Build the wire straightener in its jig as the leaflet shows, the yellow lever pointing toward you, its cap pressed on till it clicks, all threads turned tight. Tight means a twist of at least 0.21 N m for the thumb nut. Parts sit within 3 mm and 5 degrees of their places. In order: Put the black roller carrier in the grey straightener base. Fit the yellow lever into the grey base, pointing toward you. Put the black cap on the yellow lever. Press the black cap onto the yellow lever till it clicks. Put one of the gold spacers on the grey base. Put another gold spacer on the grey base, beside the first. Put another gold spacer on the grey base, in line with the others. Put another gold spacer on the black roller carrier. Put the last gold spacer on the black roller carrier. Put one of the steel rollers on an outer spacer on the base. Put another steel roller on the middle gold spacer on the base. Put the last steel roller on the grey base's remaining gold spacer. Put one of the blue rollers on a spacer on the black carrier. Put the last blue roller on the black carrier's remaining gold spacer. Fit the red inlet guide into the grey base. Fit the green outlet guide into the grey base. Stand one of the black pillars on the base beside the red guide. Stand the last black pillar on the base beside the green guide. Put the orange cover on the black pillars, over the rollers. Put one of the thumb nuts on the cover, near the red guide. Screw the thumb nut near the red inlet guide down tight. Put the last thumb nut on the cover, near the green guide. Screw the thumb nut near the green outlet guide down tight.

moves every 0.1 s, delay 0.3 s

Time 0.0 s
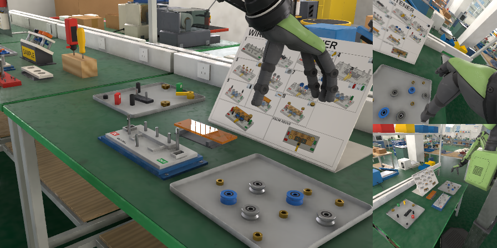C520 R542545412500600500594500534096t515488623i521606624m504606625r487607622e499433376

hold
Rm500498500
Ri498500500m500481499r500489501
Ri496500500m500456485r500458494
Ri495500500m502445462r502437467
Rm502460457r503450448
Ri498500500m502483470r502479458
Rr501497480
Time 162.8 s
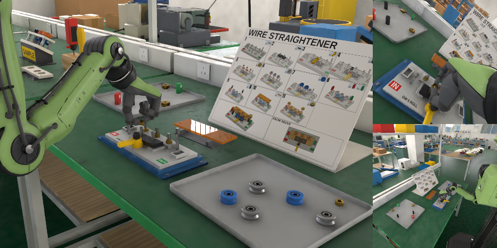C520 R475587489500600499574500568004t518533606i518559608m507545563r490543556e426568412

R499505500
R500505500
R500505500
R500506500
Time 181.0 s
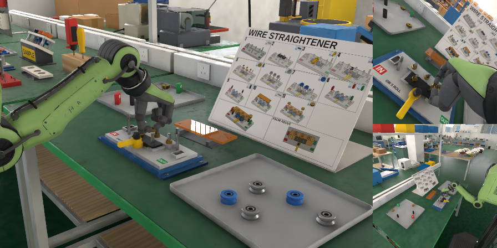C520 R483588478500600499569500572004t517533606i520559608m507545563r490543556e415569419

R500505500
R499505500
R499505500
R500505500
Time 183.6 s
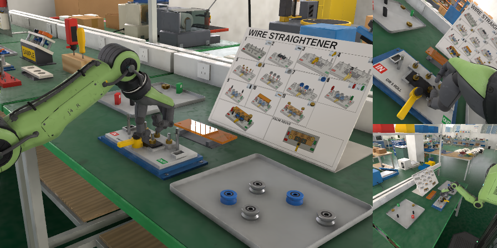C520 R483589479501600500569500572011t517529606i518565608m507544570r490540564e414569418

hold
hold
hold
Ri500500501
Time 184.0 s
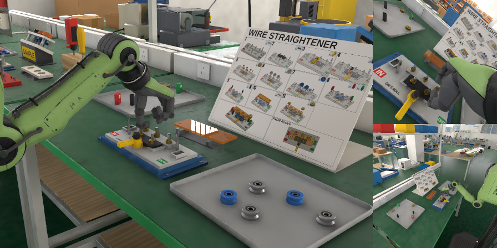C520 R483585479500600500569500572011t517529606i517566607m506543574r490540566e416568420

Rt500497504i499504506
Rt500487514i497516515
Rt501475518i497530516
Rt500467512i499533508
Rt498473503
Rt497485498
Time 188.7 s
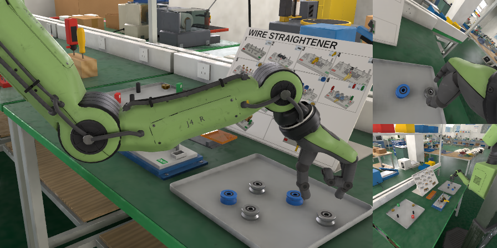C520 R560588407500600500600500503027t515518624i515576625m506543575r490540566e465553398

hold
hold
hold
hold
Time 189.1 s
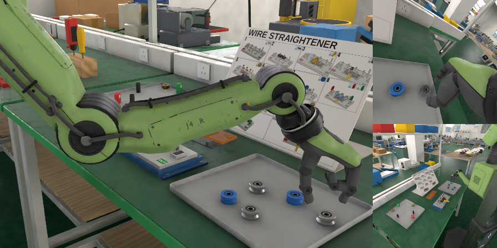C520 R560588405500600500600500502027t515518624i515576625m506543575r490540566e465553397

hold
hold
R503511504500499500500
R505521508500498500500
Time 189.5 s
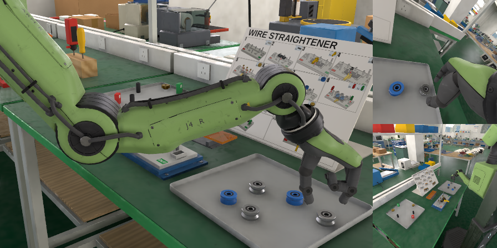C520 R560588404500600500600500502027t515518624i515576625m506543575r490540566e465553397

R504524507500498500500
R502519503
R501511501
hold
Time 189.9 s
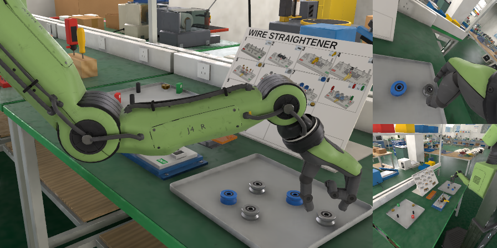C520 R562593406500600500600500503027t515518624i515576625m506543575r490540566e465553398

hold
hold
hold
Rt500504500i500496500
Rt500505500i500495500
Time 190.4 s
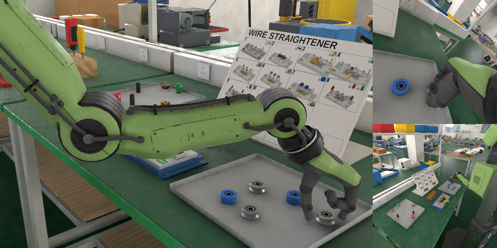C520 R562597406500600500600500504027t515518624i515576625m506543575r490540566e465553398

Ri500495500
Rt500504500i500495500
Rt500504500i500495500
Ri500495500
Rt500504500i500495500
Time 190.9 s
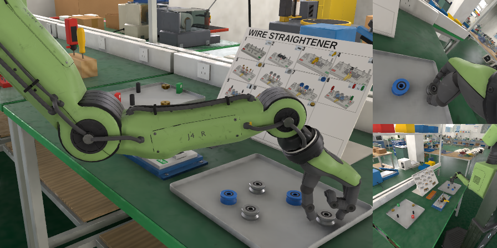C520 R562597406500600500600500504020t515522624i515572625m506543575r490540566e465553398

Rt500503499i500496499m500500499r500500499
Rt500509498i501490497m500500497r500500497
Rt501516496i502484495
Rt501517495i502484495m500500497r500500497
Rt501518495m500500497r500500497
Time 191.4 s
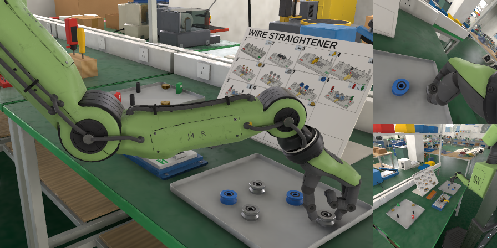C520 R562597406500600500600500504016t515525624i515568626m506543574r490540566e465553398

Ri502484496m500500497r500500497
Rm500500497r500500497
Rm500500497r500500497
R500498500
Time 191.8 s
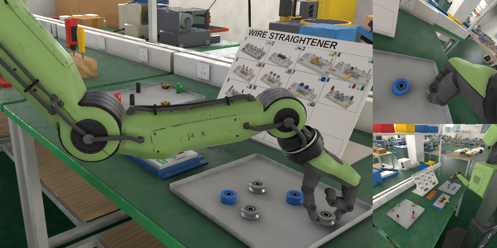C520 R562597406500600500600500504014t515526624i515567625m506544570r490540562e465553398

R499490499t502516496i503483495m500500497r500501498
R498480497500501500500
R496471492500503500500
R494466488500504500500t501516496m500501498r500501499
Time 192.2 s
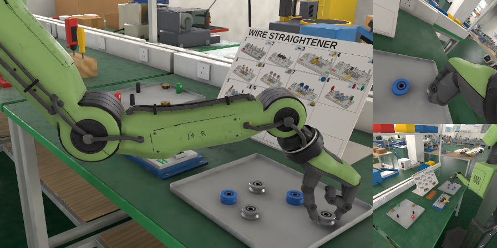C520 R562597406500600500600500504014t515526624i515567625m506544566r490540558e465553398

R493467487500504500500
R493472488500503500500
R494480491500503501500r499501499
R496486494
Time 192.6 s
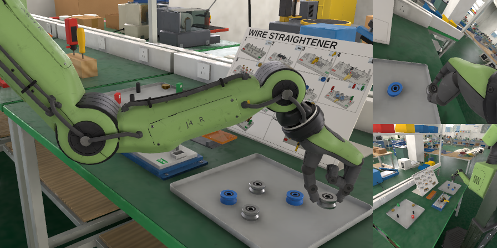C520 R560584403500600500600500500015t515526624i515567625m506544564r490542557e465553396

R499492496500501500500
hold
hold
hold
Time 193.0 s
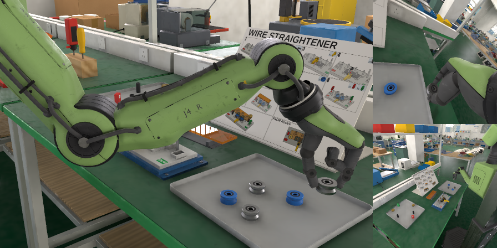C520 R558577399500600500600500496015t515526624i515567625m506545563r489543556e465553394

B499500503
B494500510
B487500521
R499498502 B481500530
B475499537
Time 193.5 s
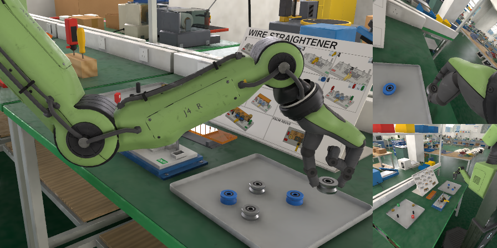C520 R558577399500600500600500496015t515526624i515567625m506545563r489543556e465553394

B468499546
B463499553
R498499500 B459499560
B456498568
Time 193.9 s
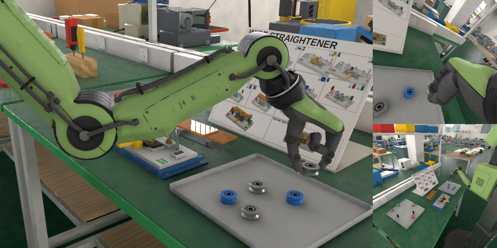C520 R554577416500600500600500507015t515526624i515567625m506545563r489543556e462553401

B454498574
R500499501 B453498577
B453498578
B454497578
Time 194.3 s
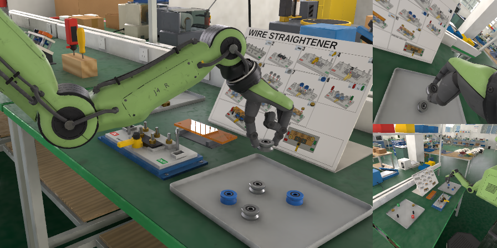C520 R538577444500600500597500525015t515526624i515567625m506545563r489543556e451553412

B455498576
B458498571
B462498565
B467498559
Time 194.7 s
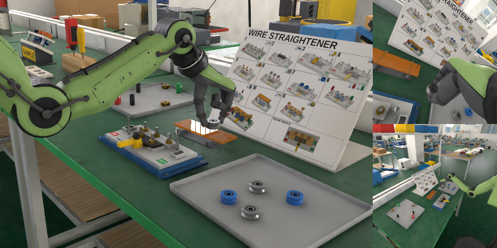C520 R513576473500600500588500547015t515526624i515567625m506545563r489543556e436553422

R501501500 B472499548
B477499538
B484500527
R500500500 B491500517
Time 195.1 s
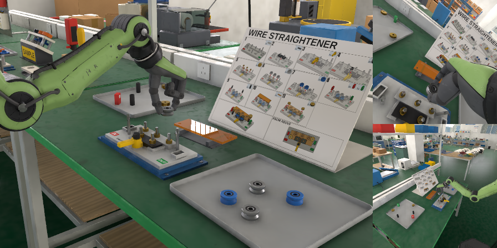C520 R487576493500600500578500563015t515526624i516567625m506545563r489543556e422553428

R501500499
hold
hold
hold
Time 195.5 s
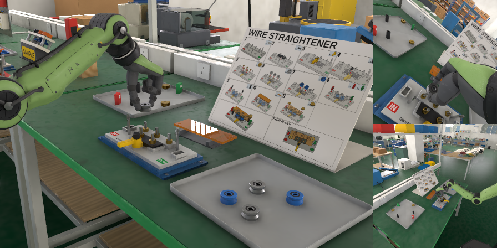C520 R476576499500600500572500569015t515526624i516567625m506545563r489543556e415553429

hold
hold
hold
hold
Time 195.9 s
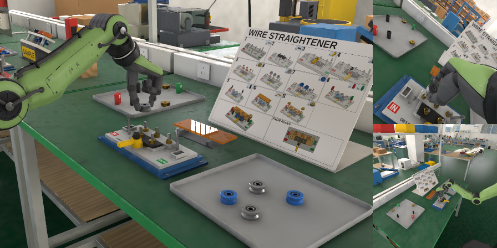C520 R476577499500600500572500569015t515526624i516567625m506545563r489543556e415553429

hold
R500506498
R500512497500501500500
R500514496
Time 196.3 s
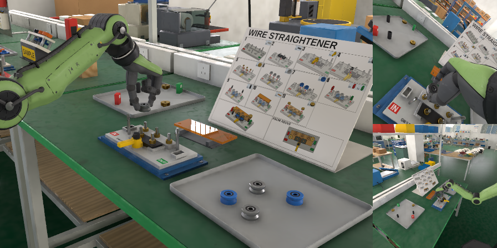C520 R475577500500600500572500569015t515526624i516567625m506545563r489543556e415553429

R501510497
hold
R500501500
hold
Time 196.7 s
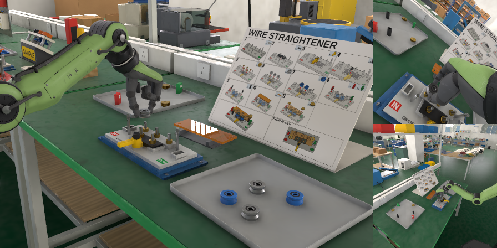C520 R475581499500600500573500569015t515526624i516567625m506545563r489543556e414554427

hold
R499501500
R499502500501501500500
R499503500
R500504500
R500505500
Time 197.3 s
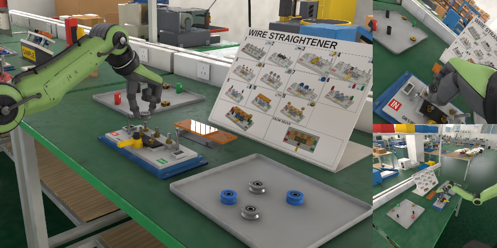C520 R476582499500600500573500569015t515526624i516567625m506545563r489543556e414554427

R500505500
R500504500
R500505500
R499506499t503516496
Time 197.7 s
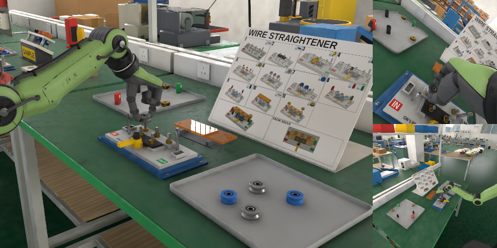C520 R475584499500600501573500568015t515526624i516567625m506545563r489543556e413555426

R499505500
R499504500
R499505500
R499504500
